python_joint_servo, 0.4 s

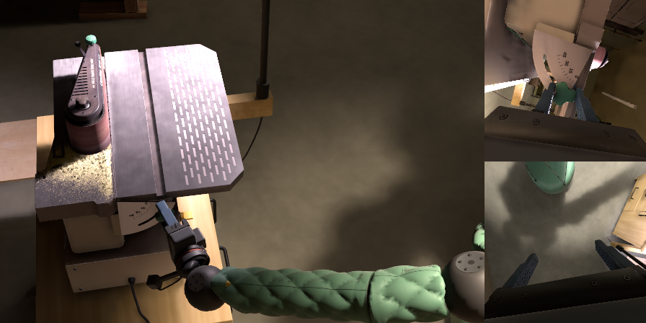R joints 112 28 -80 117 117 -98 93, 542 43 1136, 0 0 -100, 0 100 0, 110. L joints 75 114 -100 80 30 47 -27, 457 1039 910, 99 -13 -3, 4 5 100, 38. Torso joints 517. Camera -401 1459 2152, 53 -39 -75, -58 -81 1
right.servo_j([1.958, 0.484, -1.396, 2.044, 2.037, -1.711, 1.626])
right.gripper.move(0.110)
left.servo_j([1.305, 1.984, -1.740, 1.394, 0.529, 0.827, -0.465])
left.gripper.move(0.038)
torso.move(0.517)

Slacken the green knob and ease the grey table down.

right.servo_j([1.958, 0.486, -1.395, 2.047, 2.037, -1.710, 1.626])
left.servo_j([1.313, 1.988, -1.743, 1.398, 0.532, 0.849, -0.475])
left.gripper.move(0.018)
